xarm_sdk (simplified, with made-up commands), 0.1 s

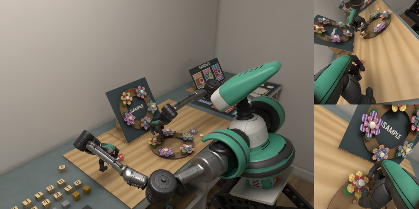R 514 146 57, 0 0 -100, 96 -29 0, 16, tips 17 25 106, 17 69 107, 6 43 73, -10 40 65, -21 39 59. L 483 476 95, 0 -2 -100, -26 97 -2, 29, tips 16 -17 107, 16 -76 107, 7 -44 74, -9 -40 66, -21 -39 59. Base. Camera -261 983 829, 60 -66 -45, -75 -67 -2
right.set_servo_cartesian([513.9, 145.7, 57.0, -179.8, -0.1, 73.2])
right.set_gripper_position(143)
right.move_thumb(16.7, 25.0, 106.2)
right.move_index(17.1, 68.8, 107.2)
right.move_middle(6.5, 43.4, 73.4)
right.move_ring(-10.1, 40.5, 65.5)
right.move_little(-21.1, 39.1, 59.1)
left.set_servo_cartesian([482.6, 476.0, 95.2, -179.0, -0.2, -165.2])
left.set_gripper_position(253)
left.move_thumb(15.8, -16.6, 106.7)
left.move_index(16.5, -76.5, 107.4)
left.move_middle(6.5, -43.9, 73.8)
left.move_ring(-9.5, -40.1, 65.8)
left.move_little(-21.3, -39.5, 59.4)
base.move(0.0, 0.0, 0.0)

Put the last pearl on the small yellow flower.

right.set_servo_cartesian([497.2, 121.2, 70.5, -179.8, -0.1, 68.2])
right.set_gripper_position(127)
right.move_thumb(16.7, 27.0, 106.2)
right.move_index(16.9, 68.2, 106.5)
right.move_middle(6.5, 43.4, 71.4)
right.move_ring(-10.1, 40.5, 63.5)
right.move_little(-21.1, 39.1, 57.1)
left.set_servo_cartesian([482.6, 475.8, 95.8, -179.0, -0.1, -165.2])
left.set_gripper_position(249)
left.move_thumb(15.3, -16.2, 106.5)
left.move_index(16.5, -76.6, 107.4)
left.move_middle(6.6, -43.9, 73.0)
left.move_ring(-9.5, -40.0, 65.8)
left.move_little(-21.1, -39.5, 59.5)
base.move(-0.2, 0.0, 0.0)
